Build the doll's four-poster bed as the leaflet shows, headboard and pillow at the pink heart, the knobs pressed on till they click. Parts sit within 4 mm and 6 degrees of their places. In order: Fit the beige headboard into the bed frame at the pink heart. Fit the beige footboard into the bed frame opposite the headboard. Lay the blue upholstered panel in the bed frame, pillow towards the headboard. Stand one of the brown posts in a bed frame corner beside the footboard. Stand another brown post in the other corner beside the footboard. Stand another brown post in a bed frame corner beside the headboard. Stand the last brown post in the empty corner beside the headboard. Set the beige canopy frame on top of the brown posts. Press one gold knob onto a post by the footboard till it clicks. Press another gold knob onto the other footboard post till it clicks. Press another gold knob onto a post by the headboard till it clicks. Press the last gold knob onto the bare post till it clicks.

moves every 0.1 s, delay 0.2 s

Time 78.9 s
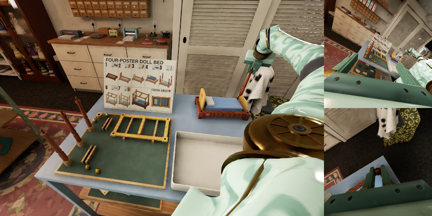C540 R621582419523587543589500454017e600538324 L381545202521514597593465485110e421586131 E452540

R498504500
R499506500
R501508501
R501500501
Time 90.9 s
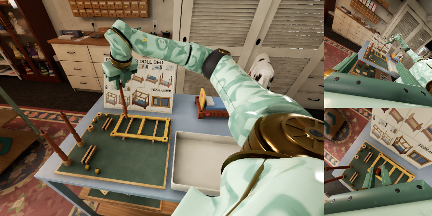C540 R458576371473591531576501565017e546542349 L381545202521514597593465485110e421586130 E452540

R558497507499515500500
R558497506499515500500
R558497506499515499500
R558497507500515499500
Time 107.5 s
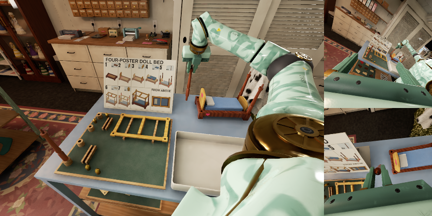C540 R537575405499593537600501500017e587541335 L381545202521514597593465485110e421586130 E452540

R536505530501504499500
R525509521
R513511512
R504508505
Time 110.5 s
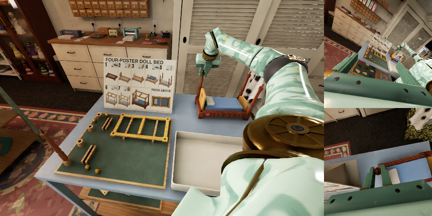C540 R559589422504592538599500490017e586543336 L381545202521514597593465485110e421586130 E452540

R500502500
hold
hold
hold
R501501500499500500529
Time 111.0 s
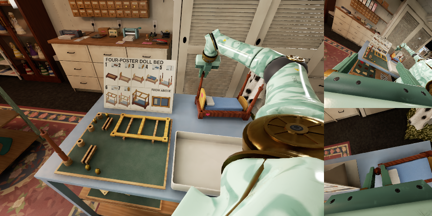C540 R559590423504592538599500490017e586543336 L381545202521514597593465485110e421586130 E452540

hold
hold
hold
R500494499
R500485499
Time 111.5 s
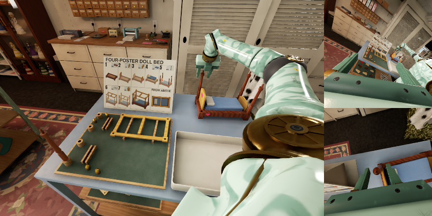C540 R559590423504593537599500490046e586543336 L381545202521514597593465485110e421586130 E452540

R498474498
R495463496
R485463490
R470475480500499500500
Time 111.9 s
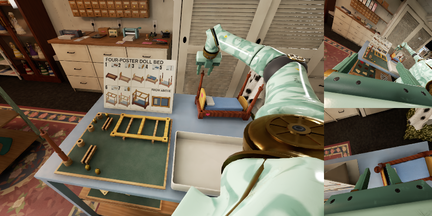C540 R558584422504593537599500489046e585542336 L381545202521514597593465485110e421586130 E452540

R459487472500497500500
R455495469500494500500
R454499469499491500500
R453500469499488500500
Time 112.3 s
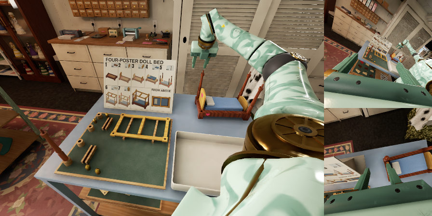C540 R549573416503593538600500491046e585541337 L381545202521514597593465485110e421586130 E452540

R452501469499487500500
R452501469499486500500
R453500468499485500500e487500508
R453500468499485501500e485499508
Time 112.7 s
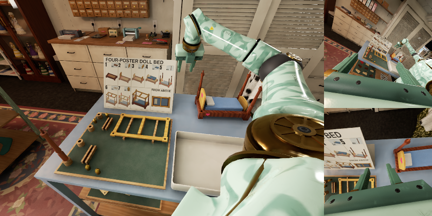C540 R527572402497593538600500507046e582542338 L381545202521514597593465485110e421586130 E452540

R453500469499486501500e482501509
R453500468499486500500e476501511
R453500468499486500500e474502511
R453499469500485500500e473501510
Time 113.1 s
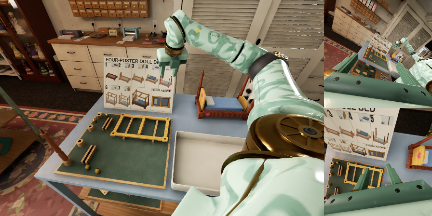C540 R506572388489593536596500529046e576542342 L381544202521514597593465485110e421586130 E452540

R454500469500485500500
R455500468499486500500
R454500468499486500500
R453499469500486500500
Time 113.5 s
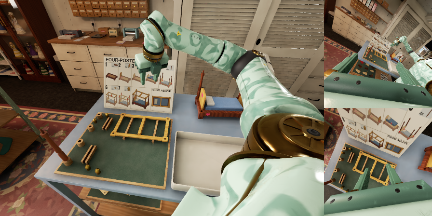C540 R488572376483593533588499547046e563542346 L381544202521514597593465485110e421586130 E452540

R454499469500486500500
R455499468500486501500
R455499468499486501500
R454499468499485500500
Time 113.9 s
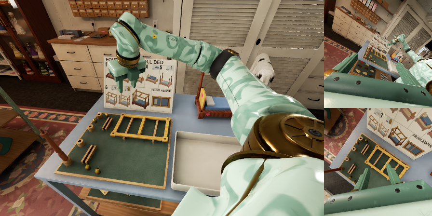C540 R465572361477593527575499566046e547543349 L381545202521514597593465485110e421586130 E452540

R454499469500485500500
R454499469500486500500
R454500468500486501500
R455499468500486501500
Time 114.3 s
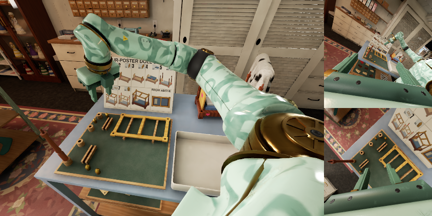C540 R445572347472594521559500581046e529542348 L381545202521514597593465485110e421586130 E452540

R455499469500488500500
R455499469500490500500
R456501470500492501500
R459504472500496501500
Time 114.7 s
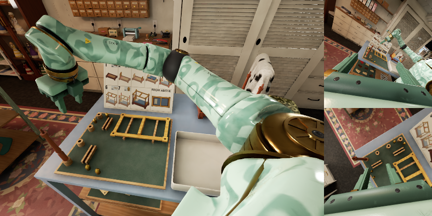C540 R425572334469594514542500591046e509541342 L381545202521514597593465485110e421586130 E452540

R468508478500498501500e471507479
R481512487
R491511495
R497505499
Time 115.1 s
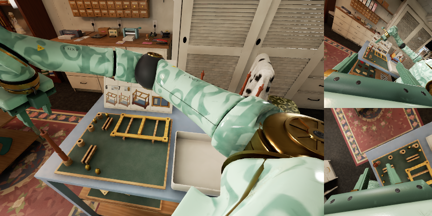C540 R408574322468594512534500594046e493541332 L381545202521514597593465485110e421586131 E452540

hold
hold
hold
hold
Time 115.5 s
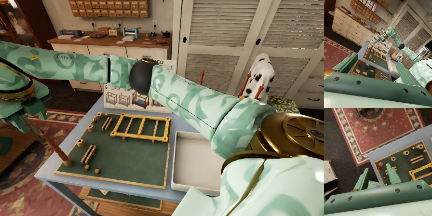C540 R405577320467594512534500594046e491543330 L381544202521514597593465485110e421586130 E452540

R500506500
R500514501
R500521501501500500500
R500523500e503508502
R500521500e503506502
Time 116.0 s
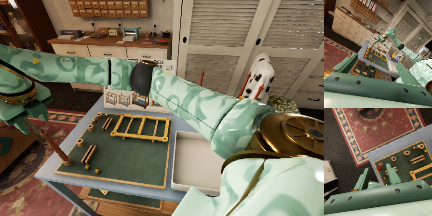C540 R405580321467594512534500594046e491545331 L381544202521514597593465485110e421586130 E452540

R500517500
R500514500
R501511500
R501506500
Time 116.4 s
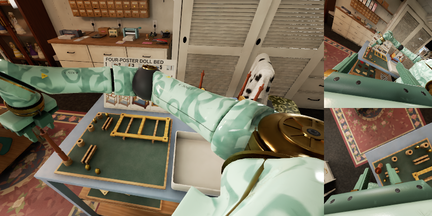C540 R405589321467594513534499594046e492548331 L381544202521514597593465485110e421586130 E452540

hold
hold
R500499500500500500460
R500499500500500500460
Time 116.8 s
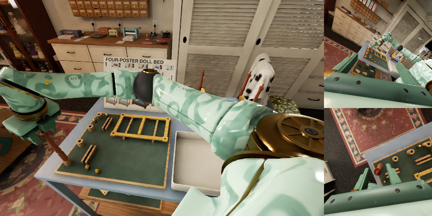C540 R405592321467594513534499594046e492550331 L381544202521514597593465485110e421586130 E452540

R501499500500500500465
hold
R500498500
R500491500
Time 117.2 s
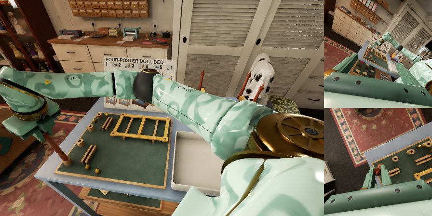C540 R405592321467594513534499594017e492550331 L381544202521514597593465485110e421586130 E452540

R501482500
R504475501
R509472503
R523475510
